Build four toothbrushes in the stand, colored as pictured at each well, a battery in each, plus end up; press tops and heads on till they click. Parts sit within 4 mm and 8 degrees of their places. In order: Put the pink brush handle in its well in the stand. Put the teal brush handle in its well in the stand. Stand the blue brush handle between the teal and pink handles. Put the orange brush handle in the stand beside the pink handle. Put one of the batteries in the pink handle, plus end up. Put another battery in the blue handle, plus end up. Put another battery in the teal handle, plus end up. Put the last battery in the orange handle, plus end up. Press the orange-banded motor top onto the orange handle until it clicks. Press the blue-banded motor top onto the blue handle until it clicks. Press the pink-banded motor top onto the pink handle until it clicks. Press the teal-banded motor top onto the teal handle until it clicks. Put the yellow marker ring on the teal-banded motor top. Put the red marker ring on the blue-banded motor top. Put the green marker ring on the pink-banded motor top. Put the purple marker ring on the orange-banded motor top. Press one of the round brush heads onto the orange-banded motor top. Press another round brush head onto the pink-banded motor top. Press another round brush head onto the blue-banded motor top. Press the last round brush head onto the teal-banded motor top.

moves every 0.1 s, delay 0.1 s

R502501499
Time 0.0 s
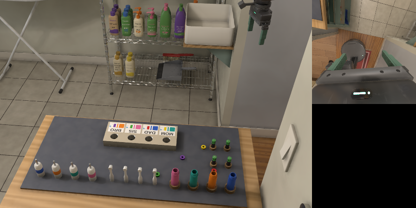C541 R609689575500600500481500598110e690598532

B500499501
B501495505
B503490510
B504485515
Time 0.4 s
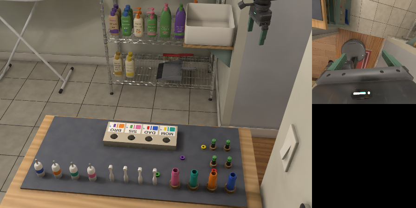C541 R608689575500600500480500598110e690598533

B505481519
B506476524
B508472529
B510467534
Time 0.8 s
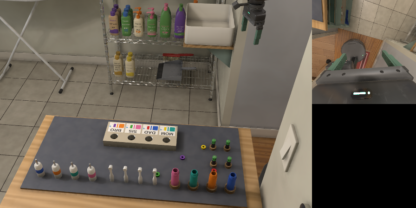C541 R601689576500600500474500597110e686598538

B511463538
B512459542
B513455546
B514451550
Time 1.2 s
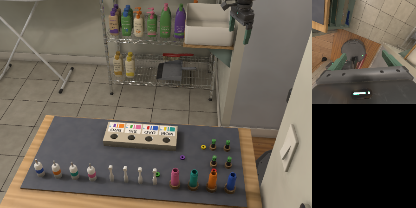C541 R588690576500600500463500593110e678598548

B516448554
B517445557
B518441561
B519438564
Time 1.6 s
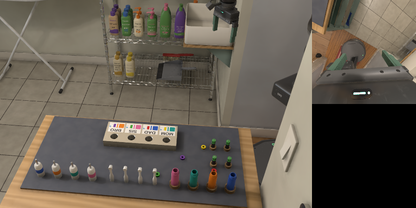C541 R569690576500600500447500585110e659598563

B521436566
B521434568
B521433570
B522431572
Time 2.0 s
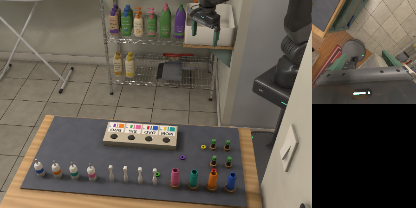C541 R550690568500600500433500574110e644598571

B523430573
B522429574
B524427575
B525426576
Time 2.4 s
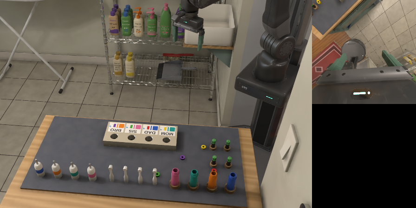C541 R527690555500600500417500555110e610599580

B525427576
B524427576
B523428576
B523428575
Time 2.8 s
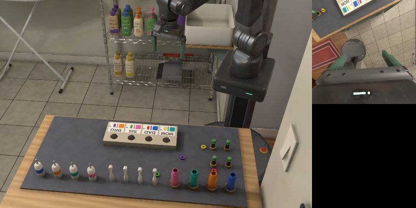C541 R511690540500600500407500538110e590599581

B523430573
B522431571
B521433570
B521434568
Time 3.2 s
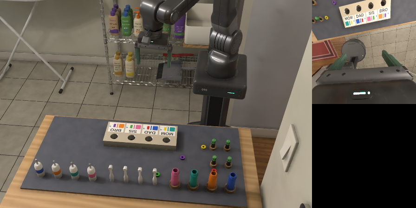C541 R497690521500600500401500517110e566599578

B520437566
B519439563
B518442560
B517445556
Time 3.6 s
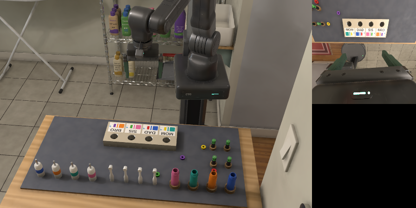C541 R488690502500600500400500498110e545599571

B515449553
B514452550
B513456546
B512459542
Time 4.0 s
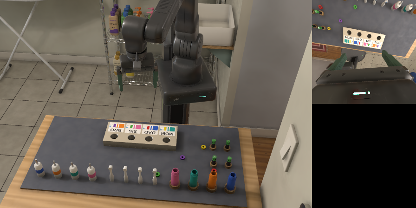C541 R484690485500600500402500482110e529599562

B511463537
B509468533
B508473528
B506477524
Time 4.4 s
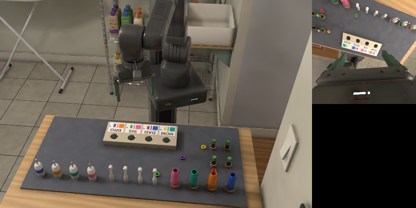C541 R483690472500600500404500471110e517599552

B505481519
B503486514
B502491509
hold
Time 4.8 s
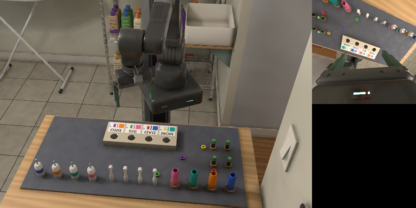C541 R482690468500600500406500467110e513599549

hold
hold
R507504494500500500460
R514510485500500500460
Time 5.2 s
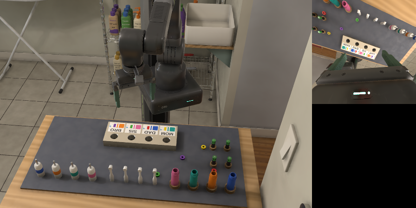C541 R483690467500600500406500467110e513599549

R524518475500500500460
R530525469500501500500
R532529466500506500460
R532530466499512500476
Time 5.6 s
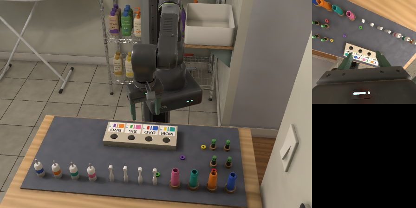C541 R493699456500600501405500468061e514602539

R532530467499514500500
R532531467499515500500
R531533468499515500500
R529535470499515499500
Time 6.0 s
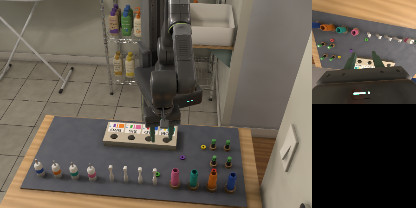C541 R508714440499600500400499491048e520611520

R525537474499515499500
R520537479500514500500
R513529488500508500500
R506520495
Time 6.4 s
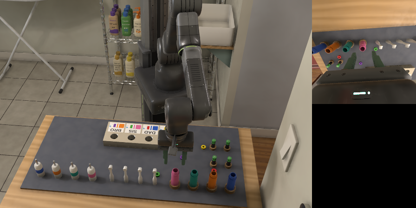C541 R517728430499600501400499509048e524618509

R501509500
R500503501499500500500
hold
hold
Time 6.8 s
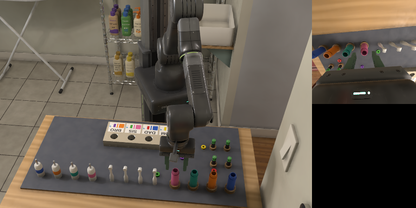C541 R517732430500600500400500510048e525621506

hold
hold
hold
R500498502
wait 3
R500516501
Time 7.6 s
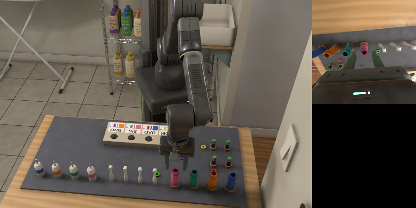C541 R517731430500600500400500510048e525620506

R500530502
R500530502
R500519502
R500508501
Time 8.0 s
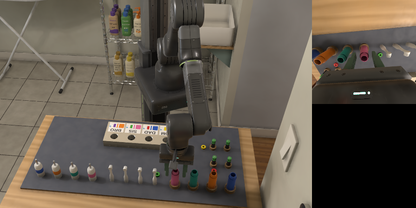C541 R517742430500600500400500510048e525624502

R500502501
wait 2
R500499501500500500460
R500499501500500500460
R500499501500500500460
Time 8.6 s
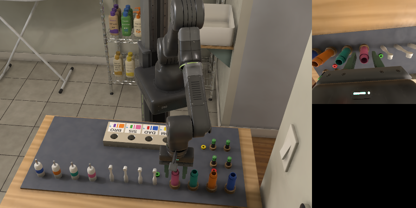C541 R517743430500600500400500510046e526625501

R500499501500500500465
hold
hold
R500493501
R500482501
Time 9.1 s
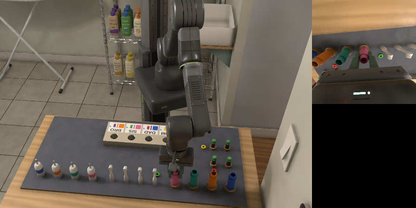C541 R517742430500600500400500510026e525625501

R499474504
R495472508
R487478518
R476487530500501500500
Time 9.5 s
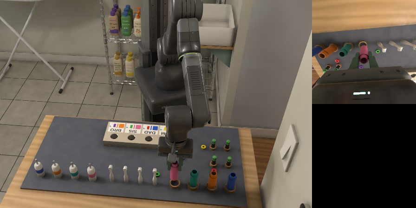C541 R515733432500600500400500509026e525621506

R468494541
R465496545
R465497546
R465498546
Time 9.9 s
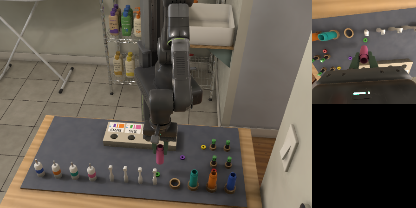C541 R502731449500600500401500510026e518613516

R464499547
R464499547
R465500545
R467500543
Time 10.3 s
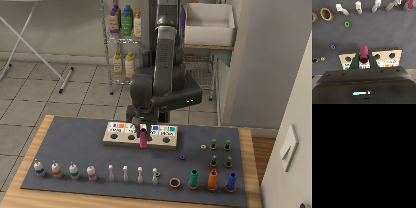C541 R485731471500600500401500510026e510606530

R473501536
R481502525
R490503514
hold
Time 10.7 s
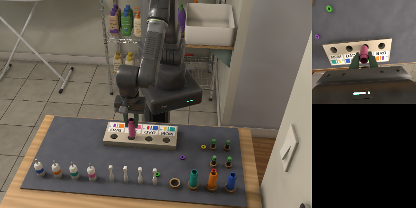C541 R476731481500600500401500510026e507604535

R500500502
hold
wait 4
R500503500
R500508499
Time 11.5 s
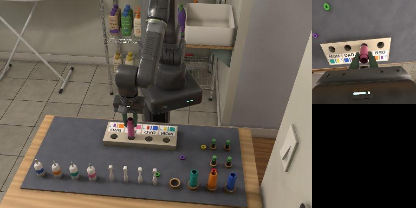C541 R476732482500600500401500510026e507604535

R500512499500500499500
R501512500
R501512501
R501512501
